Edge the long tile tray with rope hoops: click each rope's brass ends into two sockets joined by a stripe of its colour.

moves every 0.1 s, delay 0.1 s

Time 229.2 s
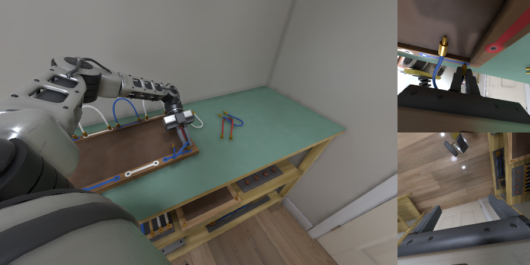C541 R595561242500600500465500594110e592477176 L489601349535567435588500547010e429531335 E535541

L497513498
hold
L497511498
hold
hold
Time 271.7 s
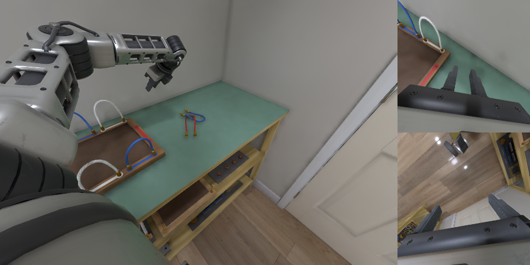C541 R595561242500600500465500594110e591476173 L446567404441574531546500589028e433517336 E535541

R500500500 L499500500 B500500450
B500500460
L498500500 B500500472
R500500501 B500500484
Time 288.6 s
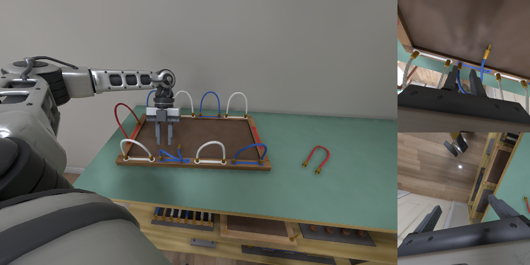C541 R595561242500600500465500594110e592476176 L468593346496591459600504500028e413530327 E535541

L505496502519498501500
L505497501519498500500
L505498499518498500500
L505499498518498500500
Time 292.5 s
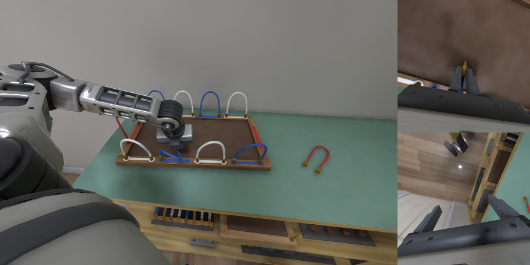C541 R595561242500600500465500594110e592476176 L479602352497595532600501505011e411530326 E535541

L504490493482501500500
L506492491481501500500
L506495490481501500500
L506496489482502500500
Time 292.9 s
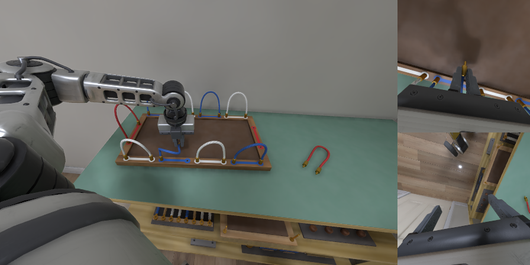C541 R595561242500600500465500594110e592476176 L481598349498600505600502503011e414529328 E535541

L506497489481502500500
L506497489481501500500
L506497489481501500500
L506497489481501500500
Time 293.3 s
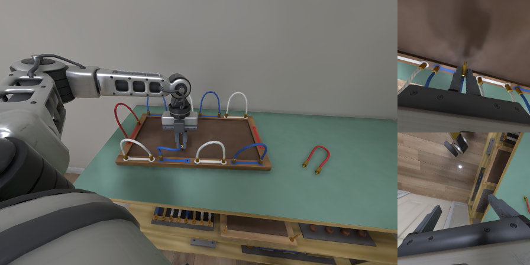C541 R595561242500600500465500594110e592476176 L483596344498597478600503500011e419530331 E535541

L506497489481501500500
L506497489482501500500
L506497489482501500500
L506498490482501499500
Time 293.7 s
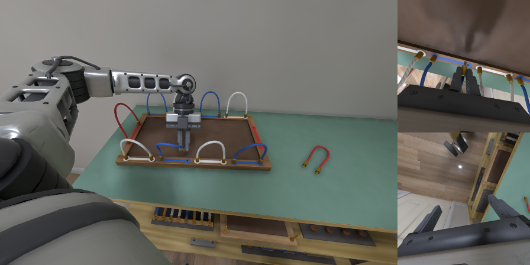C541 R595561242500600500465500594110e592476176 L486595339497587452600502498011e426532334 E535541

L505500492483501499500e516505506
L503502494486501500500
L502502496489501500500
L501503498492500500500
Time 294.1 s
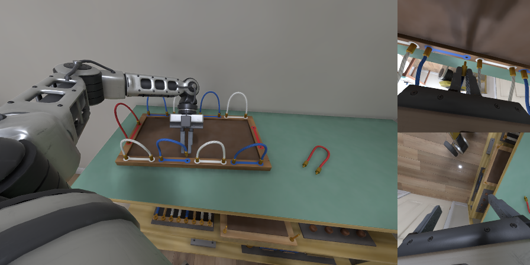C541 R595561242500600500465500594110e592476176 L488595336497574433600501496011e432535336 E535541

L501503499496500500500
hold
hold
L499500500500500500500
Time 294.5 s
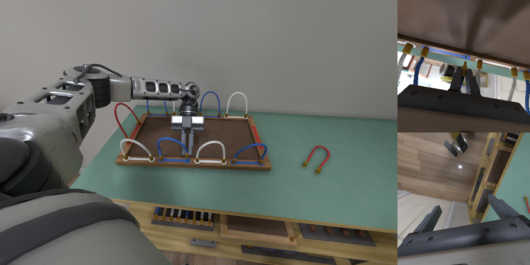C541 R595561242500600500465500594110e592476176 L488596335497570428600500496011e433536336 E535541

hold
hold
L500504500
L500508500
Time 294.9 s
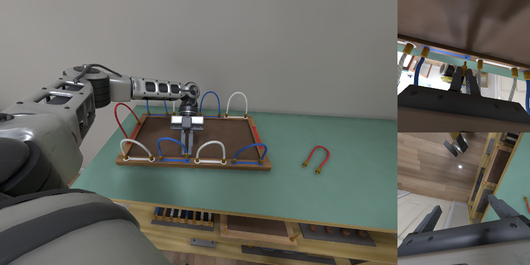C541 R595561242500600500465500594110e592476176 L488596335497570428600500496011e433536336 E535541

L500509500
L500509500
L500509500
L499508500
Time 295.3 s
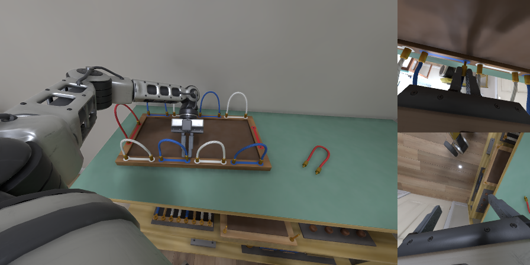C541 R595561242500600500465500594110e592476176 L488600335497570428600500496011e434537336 E535541

L499506500501500500500
hold
hold
L498509499502500501500
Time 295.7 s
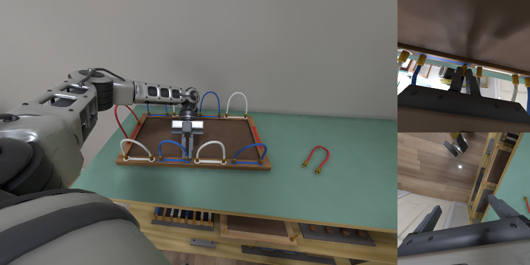C541 R595561242500600500465500594110e592476176 L488601336497570428600500496011e434538336 E535541

L497513498
L497512498502500501500
hold
hold
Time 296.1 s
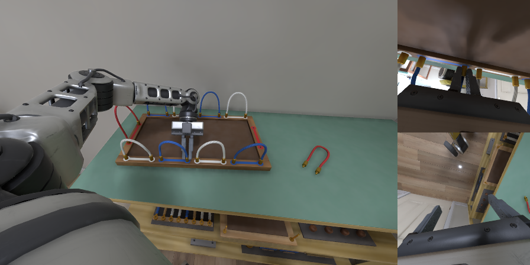C541 R595561242500600500465500594110e592476177 L488602336497570429600500496011e434538337 E535541

L499504499500500501500
L500499500499500500500
L500498500
hold
hold
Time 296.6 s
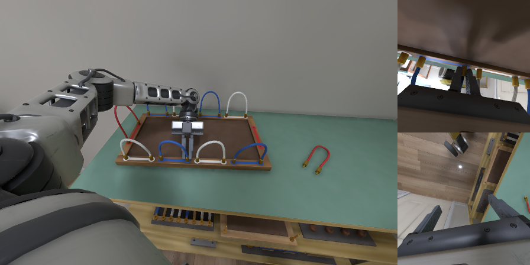C541 R595561242500600500465500594110e592476176 L488602335497570429600500496011e434538336 E535541

L500498500499500500500
hold
hold
L500499500500500500517
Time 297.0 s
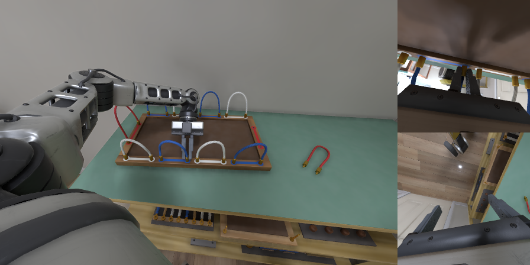C541 R595561242500600500465500594110e592476176 L488602335497570428600500496011e434538336 E535541

L500500500
hold
hold
hold
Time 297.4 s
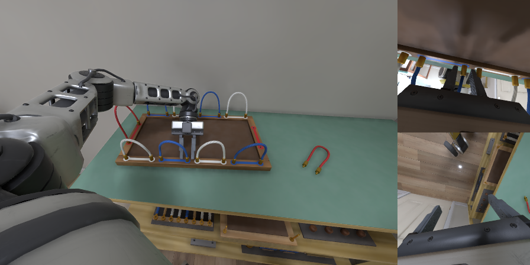C541 R595561242500600500465500594110e592476176 L488602335497570428600500496028e434538336 E535541

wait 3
L500498503
L500494506
L500489512500501500500
L501486517500503499500
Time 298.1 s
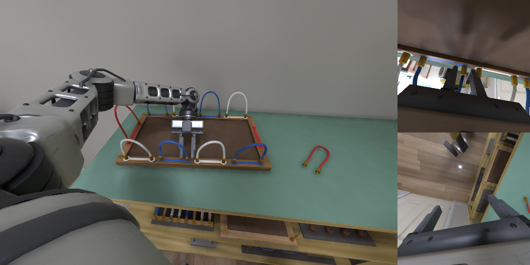C541 R595561242500600500465500594110e592476176 L488600337497570428600500496028e435537337 E535541

L502483523501506497500
L501482527502509495500
L501481530502513492500
L501482530501516491500
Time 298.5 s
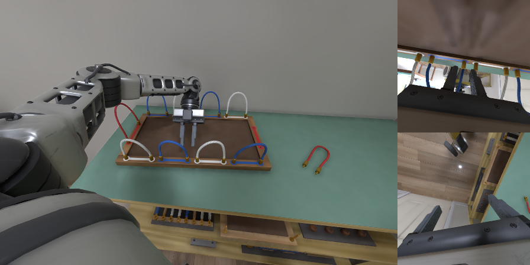C541 R595561242500600500465500594110e592476176 L488593348494571430599494485028e442535338 E535541

L500482525501516490500
L499480518500516490500e518487503
Re500501501 L497479511500516489500e510480502
Re500500500 L496478506499516489500e504477500
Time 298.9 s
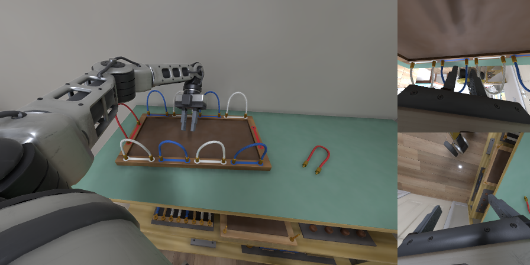C541 R595561242500600500465500594110e592476176 L488584357488573432590480462028e450530340 E535541

L495477502499516489500e500475499
L495477501498516489500e499476497
L495477501498515488500e500476498
L495479501498515488500e502476498
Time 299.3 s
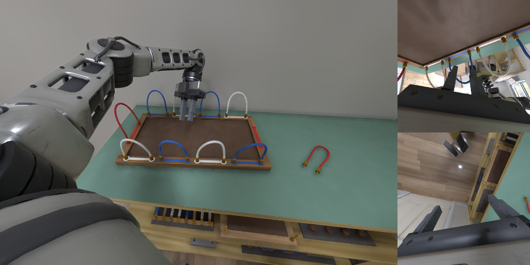C541 R595561242500600500465500594110e592476176 L486574359485574434574465443028e450519339 E535541

L496482501498516489500e503481497
L497487500497516489500e503486497
L499492500497515488500e502492499
L499496501497515487500e501495499
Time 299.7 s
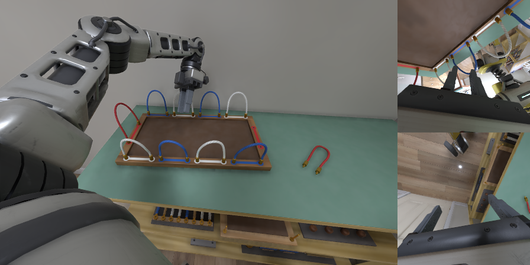C541 R595561242500600500465500594110e592476176 L484567359483574435552451430028e451513338 E535541

L500499500496517485500e501499500
L500500500495521481500
L500500500493527476500e500501500
L499500500492532472500
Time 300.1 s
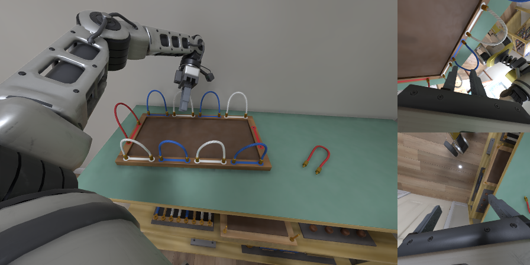C541 R595561242500600500465500594110e592476176 L484567359483574435516437424028e451513338 E535541

L500500500492534470500e501499500
L500501500492535470500
L501500500493535470500e501499500
L500500500492534470500e501499500
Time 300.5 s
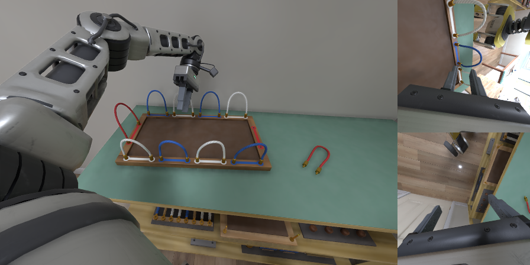C541 R595561242500600500465500594110e592477176 L484567359483574435451436440028e451513338 E535541

L500500500492534470500e501498500
L500500500492535470500
L500500500492535470500e500501500
L500500500492534470500e501499500
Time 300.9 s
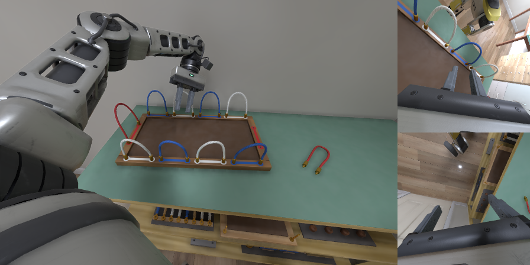C541 R595561242500600500465500594110e592477176 L484567359483574435408465484028e451513338 E535541

L500500500493530474500
L500500500495524480500e501499500
L500501500497513488500
hold
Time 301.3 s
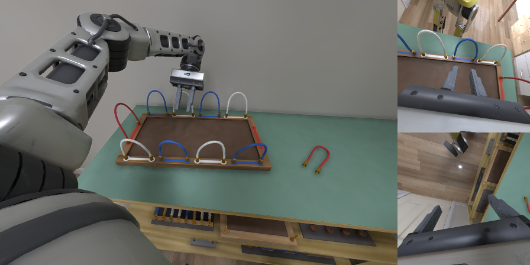C541 R595561242500600500465500594110e592476176 L484567359483574436403498524028e451513338 E535541

hold
hold
B500500495
B500500487
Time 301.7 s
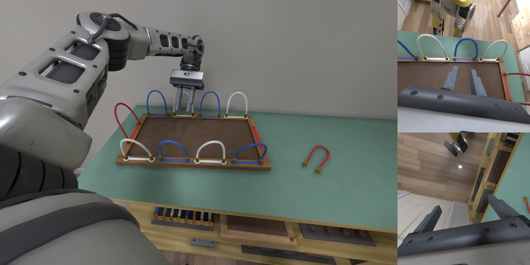C541 R595561242500600500465500594110e592476176 L484567359483574435403500525028e451513338 E535541

L500499500 B500500478
L501499500500501500500 B500500469
R500500499 B500500460
B500500452
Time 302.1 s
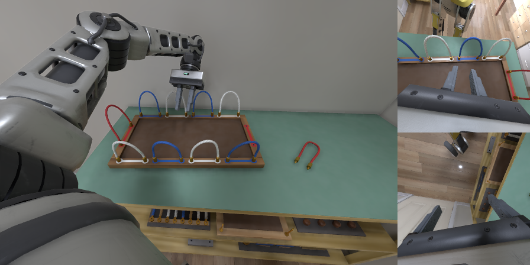C541 R595561242500600500465500594110e591476174 L485567359483574435403500526028e453513339 E535541

B500500445
B500500438
L501500500 B500500432
R500500499 B500500427
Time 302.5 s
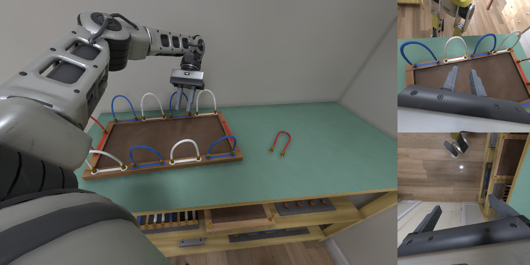C541 R595561242500600500465500594110e591477173 L485567359483574435403500526028e455513339 E535541

B500500424
B500500421
B500500419
B500500418
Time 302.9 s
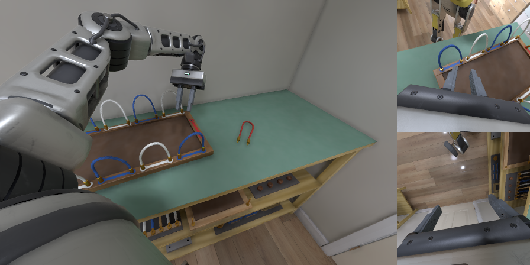C541 R595561241500600500465500594110e590477172 L485567359483574435403500526028e455513339 E535541

B500500418
B500500419
B500500422
B500500426
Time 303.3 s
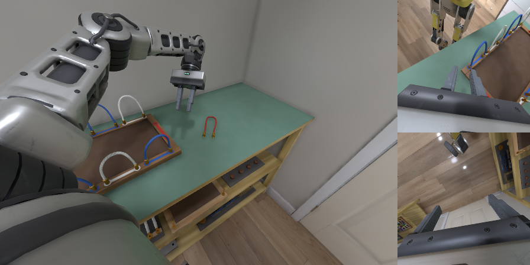C541 R595561241500600500465500594110e591477173 L485567359483574435403500526028e455513339 E535541

B500500430
B500500435
B500500441
B500500449
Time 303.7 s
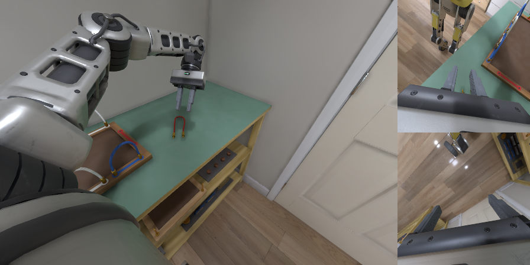C541 R595561241500600500465500594110e591477173 L485567359483574435403500526028e454513339 E535541

B500500456
R500500501 L499500500 B500500464
B500500473
B500500483
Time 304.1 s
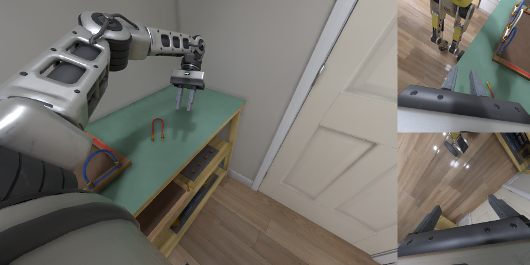C541 R595561242500600500465500594110e592477176 L485567359482574435403500526028e451513338 E535541

R500500501 L498501500 B500500492
B505500498
B516500500
B530500500
